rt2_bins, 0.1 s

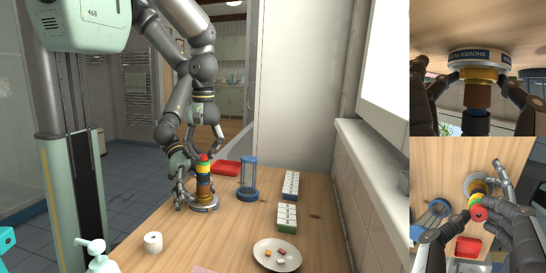R 520 -90 162, 0 0 -100, -96 -29 0, 23, tips 0 -19 145, 23 14 146, 0 21 147, -23 15 145. L 511 -88 35, 70 -34 -62, 43 90 0, 52, tips 0 37 144, 23 -78 145, 0 -33 146, -23 -78 145. Base. Camera 773 -702 385, -36 90 -25, 93 38 0

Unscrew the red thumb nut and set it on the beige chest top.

0 128 128 128 128 128 170 239 128 129 128 128 128 128 128 127 128 128 128 128 128 128 128 128 128 128 179 128 128 128 128 128 128 128 128 128 128 128 128 128 128 128
